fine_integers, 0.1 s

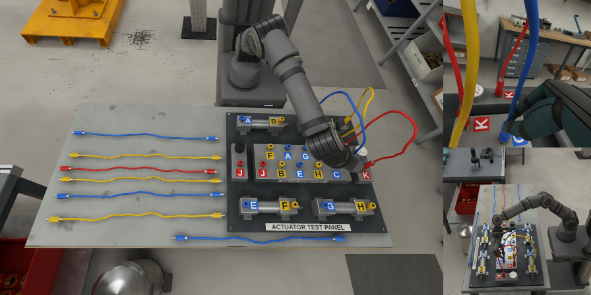R 513 266 921, -41 29 -87, 57 82 0, 0, tips 12 31 105, 14 46 106, 6 37 57. Base. Camera 754 -136 1482, -44 5 -89, 0 100 5
51329,26635,92142,-7929,-25130,-2168,0,1182,3113,10493,1352,4626,10572,572,3664,5742,0,0,0

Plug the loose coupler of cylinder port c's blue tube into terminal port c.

51264,26567,91214,-7938,-25121,-2051,0,1382,4909,9837,1646,2964,9860,573,3667,5612,13,13,-1
